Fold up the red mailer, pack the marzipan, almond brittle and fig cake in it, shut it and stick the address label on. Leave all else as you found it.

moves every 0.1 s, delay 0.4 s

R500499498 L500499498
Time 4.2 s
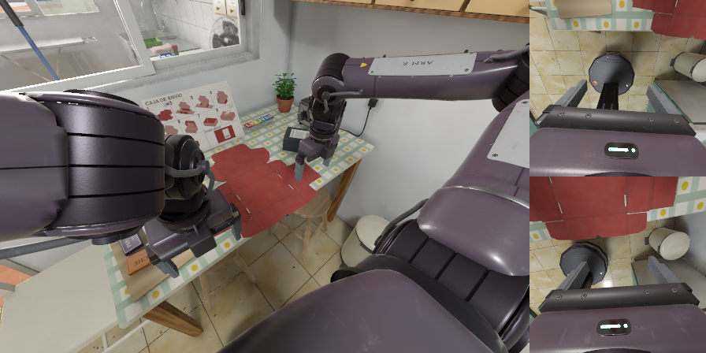C546 R541607359500600500583500556110e594519311 L476588285500600500583500556110e436483225

hold
R501499499500501500500
R502500499500502501500 L500500499
R503501498500503502500
R504503498499504503500e507506497
R504504498499505504500e506506497
R504505497499506504500e509509496
R504506496498507505500e510513496
R503508495497508506500e511516496
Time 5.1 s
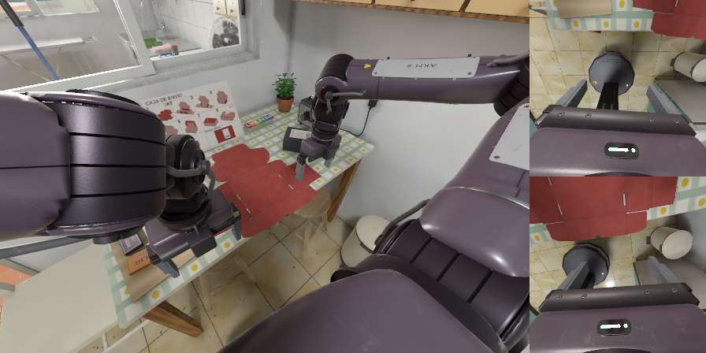C546 R542608359497600499585503553110e597521310 L477588285500600500583500556110e436483225

R500510494497508507500e511518496
R497512494496508508500
R493513492495508508500
R489514491495507509500e507526499
R483515490494506509500e507530501
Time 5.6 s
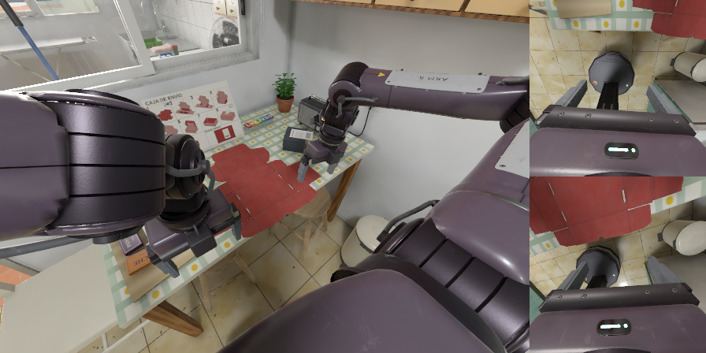C546 R544612357487599496590513541110e602527308 L477588285500600500583500556110e436483225

R477516488494505509500e502531504
R472516486493504510500e500534506
R466514485493502510500
R460512484493500509500e491533511
R455511481492499509500e486531515
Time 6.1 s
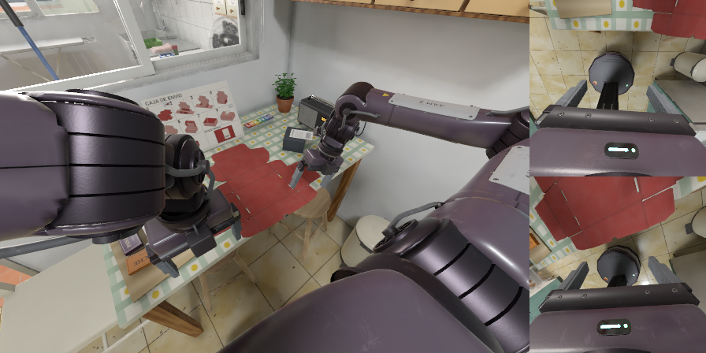C546 R535621353468594488591534525110e607544307 L476588285500600500583500556110e436483225

R451507481493497508500e481530517
R449504479494496507500e477527519
R448501477495494506500e474520520
R448498475496492504500e469514523
R450495474496491503500e466508524
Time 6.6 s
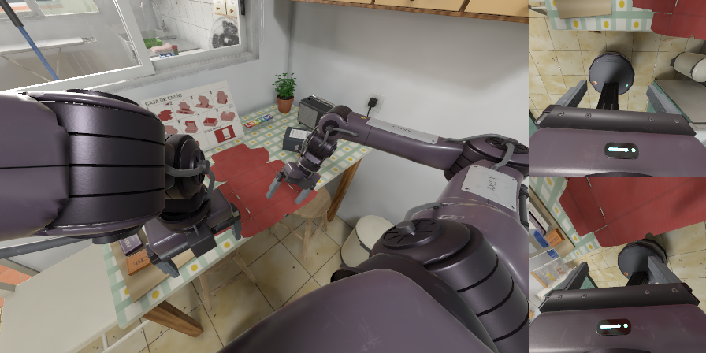C546 R515628345453585476584551519110e603558311 L476588285500600500583500556110e436483225

R453494474498490501500e464504523
R457493474500490500500e462500522
R461493474501490498500e460494521
R466494476503490497500e461487519
R472494479505490496500e463482516
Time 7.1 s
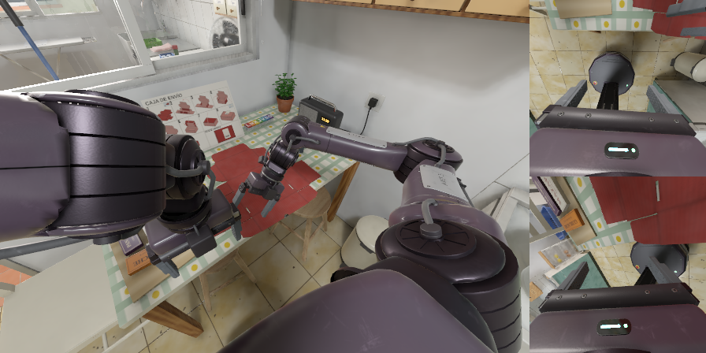C546 R485628331453578460576560527110e584568325 L477588285500600500583500556110e436483225

R478495483507490495500e463478514
R482496487508491494500e462476512
R486497491509492493500e464474509
R491497495510493493500e469472505
R494498499510494493500e472470502
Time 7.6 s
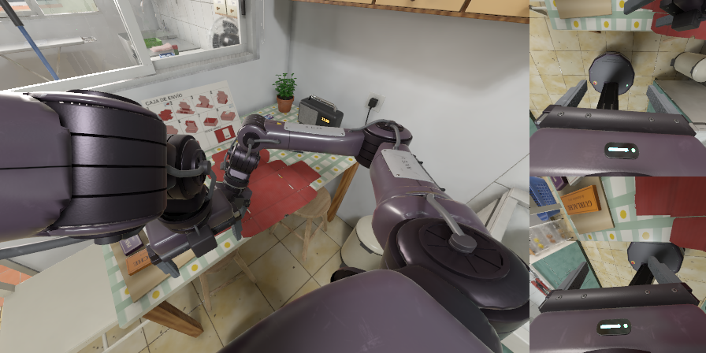C546 R467625319466584458572552546110e563560335 L477588285500600500583500556110e436483225

R497497503511495493500e473469499
R499497507511497493500e475472497
R500496509511498493500e478475496
R502496511511498493500e479475494
R502495512510498494500e482476493
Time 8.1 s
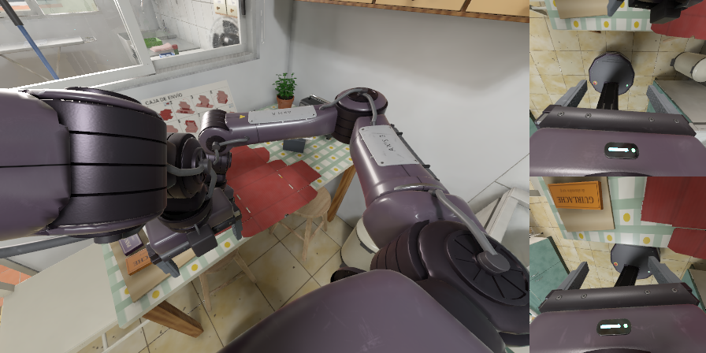C546 R462623318484594471571531563110e547544337 L477587285500600500583500556110e437483225

R502495512509499496500e486479493
R503495511508500496500e489483494
R503495510507500496500e490486494
R503496508506500497500e492489495
R502496506504500498500e495492496
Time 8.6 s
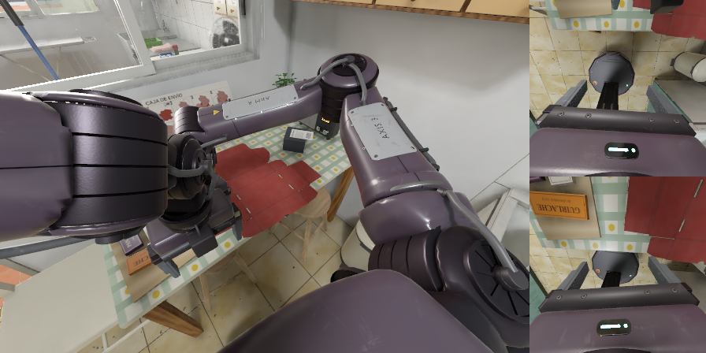C546 R463622324495599488571512569110e538532335 L477588285500600500583500556110e437483225

R501497503502500499500
hold
hold
R500499499
hold
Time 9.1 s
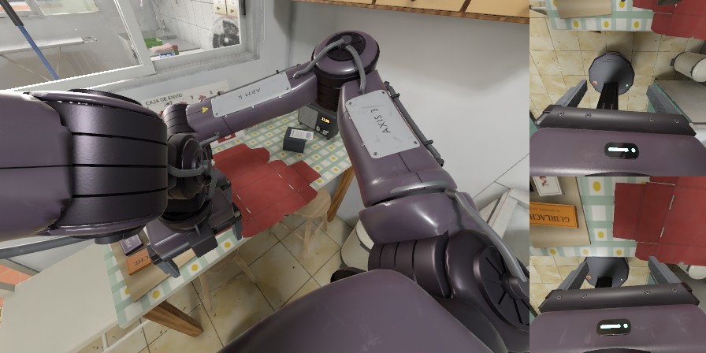C546 R464620329500600499572501570110e534525332 L477588285500600500583500556110e437483225

hold
R500498497
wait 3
B501496499
B505488498
B509478497
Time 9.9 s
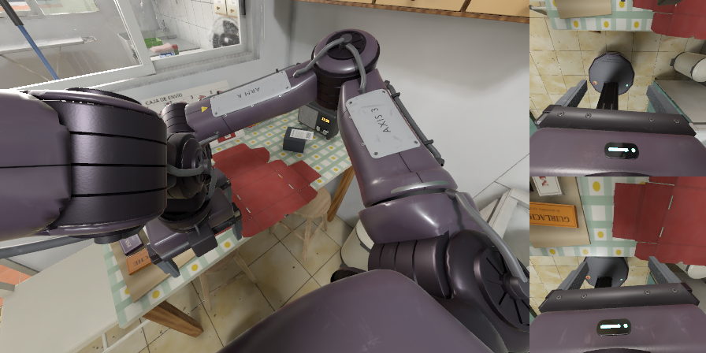C546 R464619329500600499572501570110e534524331 L477587285500600500583500556110e437483225

B513467495
L503500503 B517458494
B520451493
B522446492
B523443491
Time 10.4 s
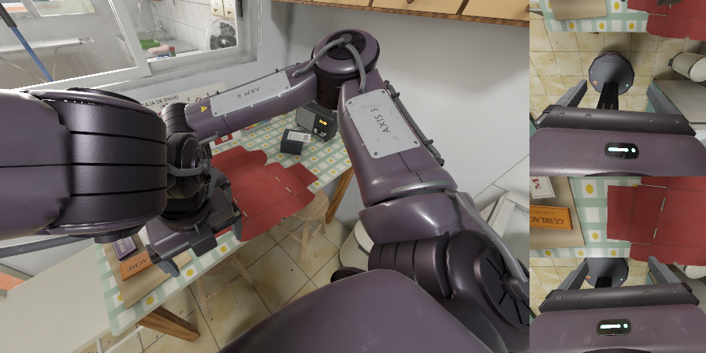C546 R465619330501600500572500570110e535525333 L477588286500600500583499556110e438483227

B523442491
B522443491
B522445492
B520449492
B518455493
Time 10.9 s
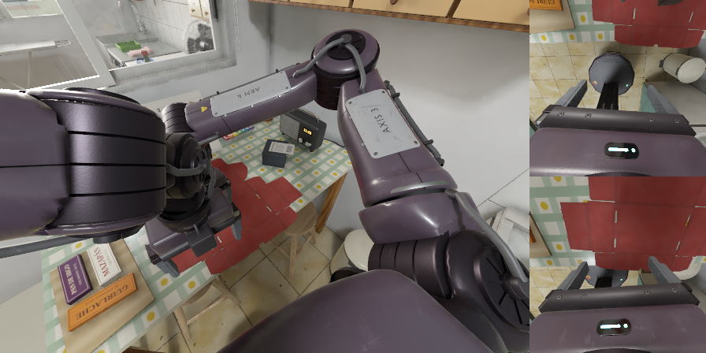C546 R464619329500600499572501570110e534524331 L477587285500600500583500556110e437483225

R499499498501500500500 B515463494
B511472496
B507483498
B503493499
hold
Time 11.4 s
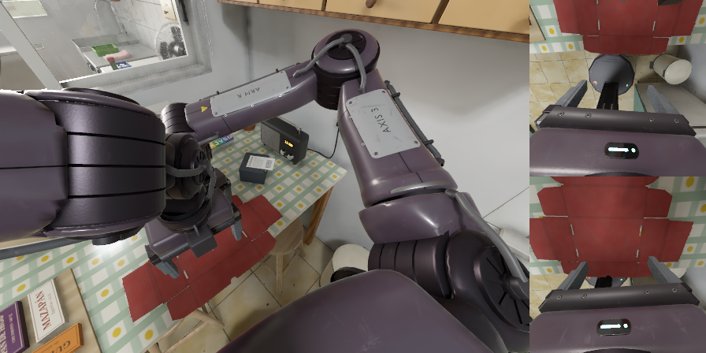C546 R464619329500600499572501570110e532524328 L477587285500600500583500556110e434482222

hold
hold
hold
hold
hold
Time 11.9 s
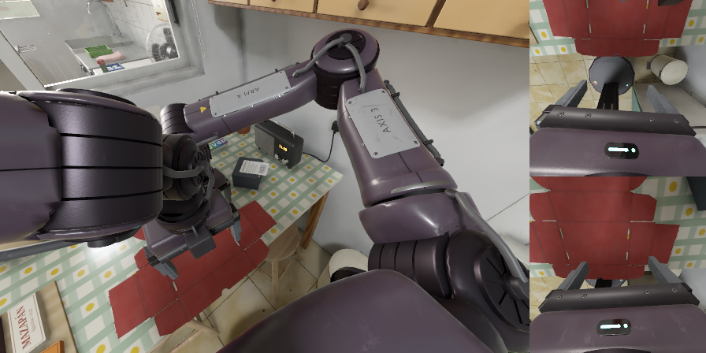C546 R464619329500600500572500570110e534524331 L477587285500600500583500556110e436482224

hold
hold
R500501499 L500501498
R500507499e498509500 L500508499e500509502
R500516499e498518500 L500516499e500518501
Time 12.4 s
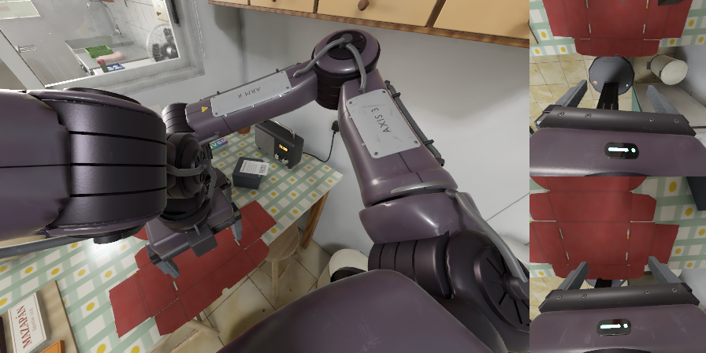C546 R464619329500600500572500570110e534524331 L477587285500600500583500556110e436483225

R500522499e498523500 L500521499e500522501
R500522499e498522500 L500522499e500522502
R500520498e499521500 L500520498e500521502
R500514498e499517500 L500514498e500518499
L500506499e500510499
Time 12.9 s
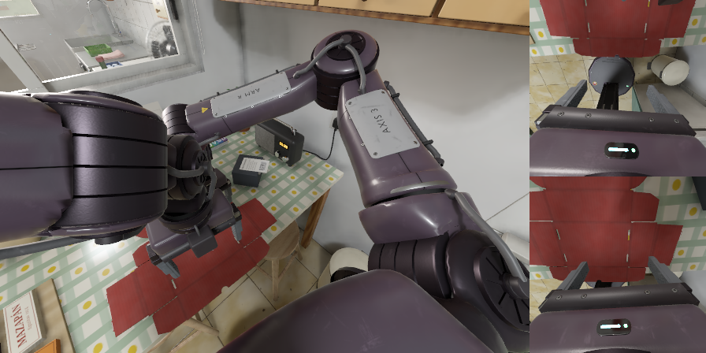C546 R464620329500600500572500570110e534525331 L477588285500600500583500556110e436483225

hold
hold
hold
hold
R506511518500501500460 L486507502500479500460
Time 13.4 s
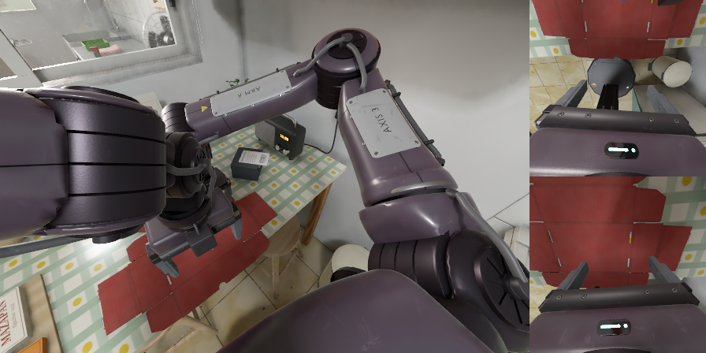C546 R464619329500600500572500570110e534524331 L477587285500600500583500556110e437482225

R511523536500503500460 L473515505500457500460
R513527543500504500460 L468518507500450500460
R513526543500503500500 L469518507500450500460
R513525542501503500500 L469517505500450500460e479513509
R513525540501503500460e499522505 L469516504501450501460
R512524536501503500460 L469516505501450501460
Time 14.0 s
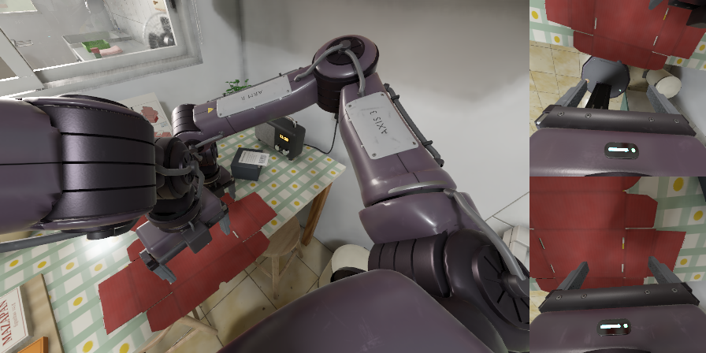C546 R467626340500600499574500567110e536529334 L469592287500600500552500585097e429487229

R510523532501503500460 L469517506500450500460
R504520520501502500460 L469517506500450500460
R500517506501501500463 L470517505500450501460
R498508499 L472516504500450501473e482518506
R500502499 L473515505501450500500e483517504
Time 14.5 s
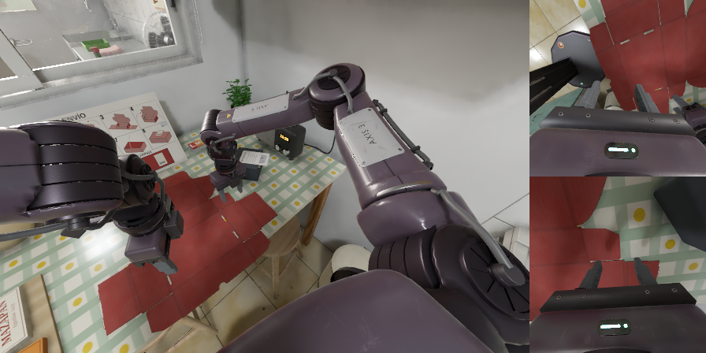C546 R474639360500600499577500564051e537538335 L454600291500600500468500595056e419493231

R501502499500500500500 L473515506501451500500
L473515506500450501500
L474514506500450501500
L475514505500450500500
L474515505500450500500e488519502
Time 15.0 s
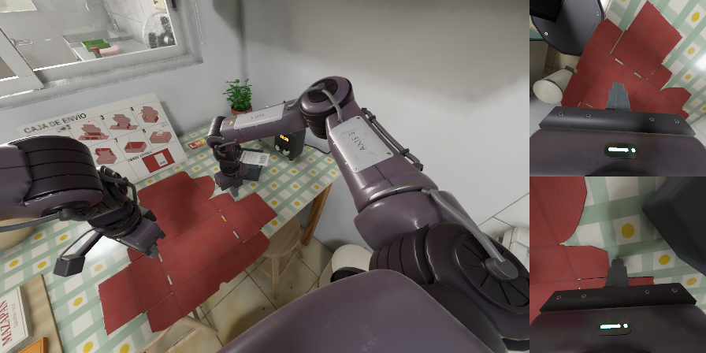C546 R474646366500600500578500562000e534542336 L437610294500600500404500528000e408503234

L474514506500451501500
L476513506500451501500
L478513505500450500500
L480511504501450500500e491518500
L482509503501450501500e494515501
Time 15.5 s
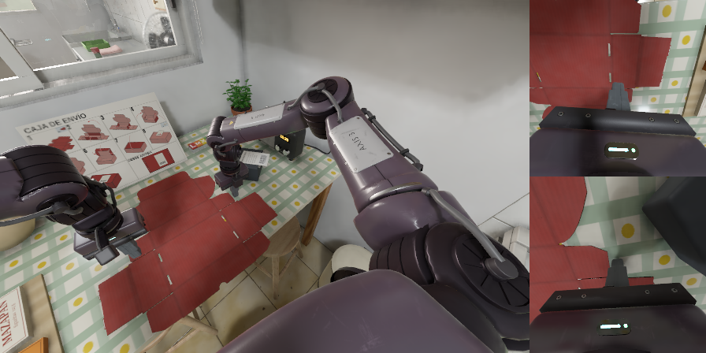C546 R475646366500600500578500562000e535542336 L421620298500600499429500429000e398516235

L484509503500450501500
L485509503500450500500
L485508504500450500500
L484509503500450500500e497515503
L485509503500450500500
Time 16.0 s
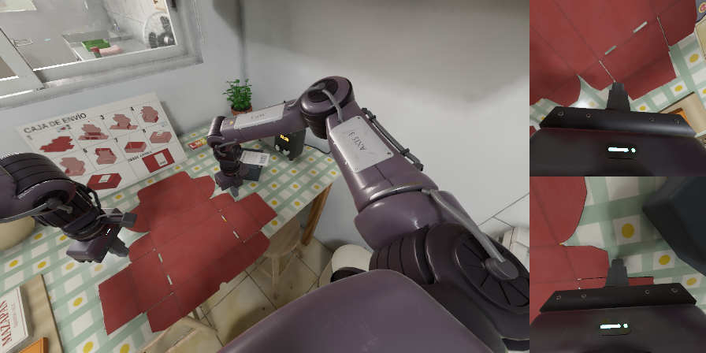C546 R475646366500600500578500562000e535542336 L409626301500600500518500402000e393526234

L486509503500452500500
L488510502500455501500
L490512501500459501500
L494513501500465500500e500514505
L497515500500470500500e500513504
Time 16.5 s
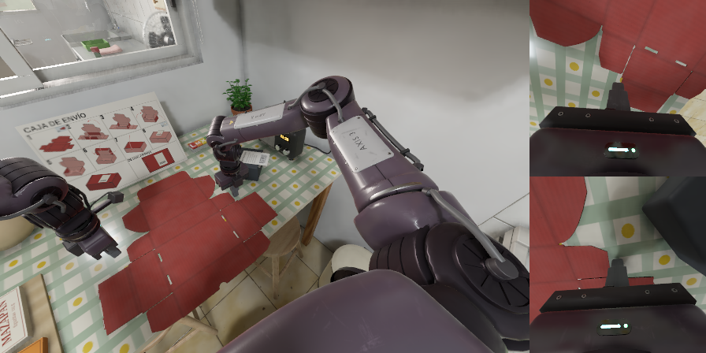C546 R475645366500600500578500562000e535542336 L400631303501600500591499459000e390535234

L500516500500474500500e501513505
L501517499500477500500
L503516501500486500500
L503515502500494500500
L503508501501498500500
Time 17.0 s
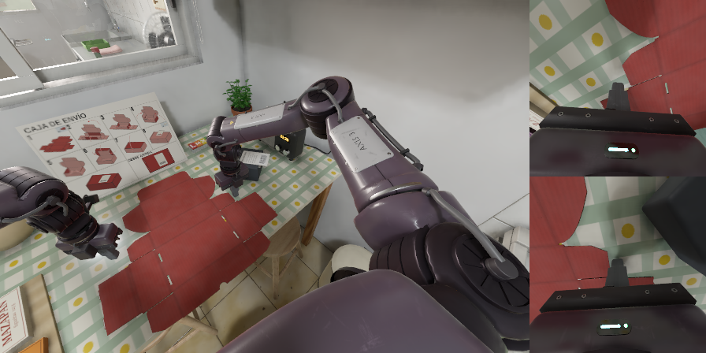C546 R475646366500600500578500562000e535542336 L396638303500600500598500522000e389542235

hold
L502503499500500500500
hold
hold
R496502497 L505502503
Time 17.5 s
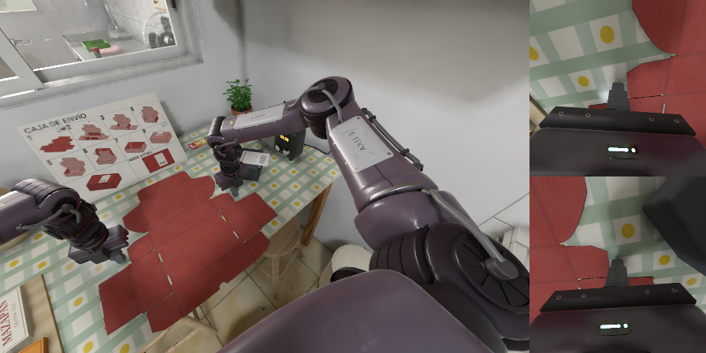C546 R475646366500600500578500562000e535542336 L397646304500600500589500545000e389547236

R493501494 L508501505
R491501493 L508501506
R495500495 L505500503
R496498496 L504498502
R496495496 L504495502
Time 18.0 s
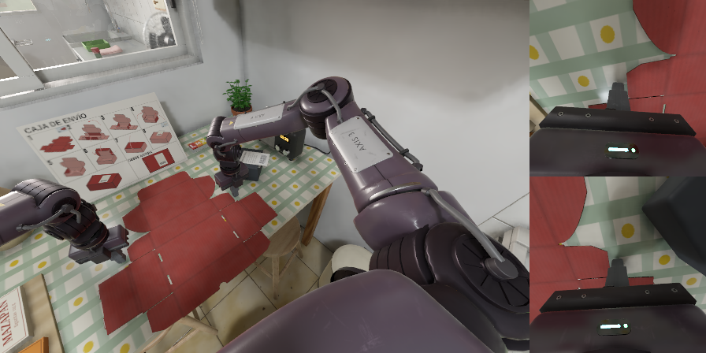C546 R474646366501600500579499562000e534542336 L397646304500600500589500545000e390547237

R496490495 L504490502
R496486494 L505486502
R495484494 L507484503
R494484494 L507484504
R493485493 L507485504
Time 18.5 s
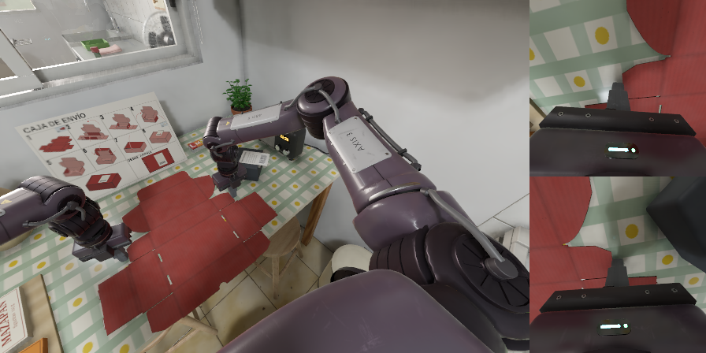C546 R473645365501600501579499562000e533542335 L398645305499600499589501545000e391547237

R494488494 L506488503
R503497501 L498497496
R511507508e503502501 L489507490e497501494
R510517507 L490517491
R504521501 L497522496
